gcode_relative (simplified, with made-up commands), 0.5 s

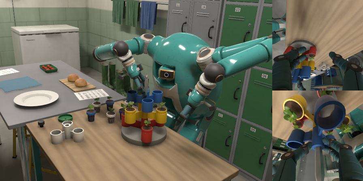R 370 112 233, -37 35 -86, -69 -72 1, 23, tips 0 -21 145, 12 19 147, -12 19 146. L 379 365 201, 18 -40 -90, 91 42 0, 61, tips 0 40 146, 12 -39 147, -12 -39 147. Base. Camera 1118 1011 675, -57 -74 -35, -80 60 3

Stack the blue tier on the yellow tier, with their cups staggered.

T1 G91 G1 X1.9 Y-2.2 Z1.9 A0.0 B0.0 C0.0 S30.2
T1 M100 (thumb) 0.0 -21.1 6.8
T1 M100 (index) 0.0 17.8 4.7
T1 M100 (middle) 0.0 16.5 4.6
T2 G91 G1 X0.0 Y0.0 Z0.0 A0.0 B0.0 C0.0 S62.1
